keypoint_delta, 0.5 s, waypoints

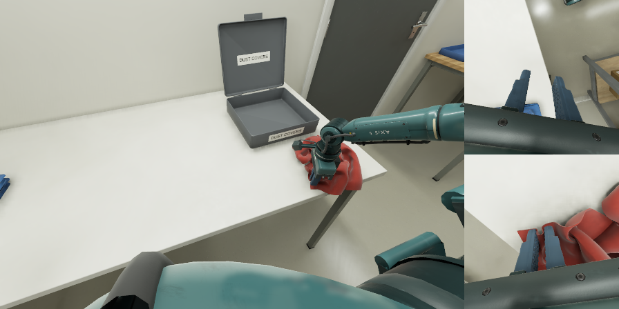R 277 559 425, 0 100 -1, 14 1 99, 10. L -364 223 120, 0 100 -1, -17 -1 -99, 32. Base. Head -20 46. Camera 1373, 0 72 70, 100 0 0

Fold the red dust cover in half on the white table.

R499493500503500504502500495 L500500500 B500500500
